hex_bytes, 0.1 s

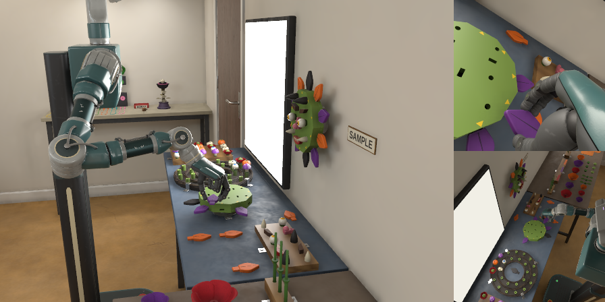R -48 521 1260, 0 100 0, 100 0 -3, 32, tips 15 22 124, 23 69 125, 6 69 125, -10 41 57, -22 42 52. Base. Camera 626, 0 28 96, 100 1 0

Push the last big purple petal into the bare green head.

9147A2806801800642D24800800800800800800800800800800800800800800800800800800
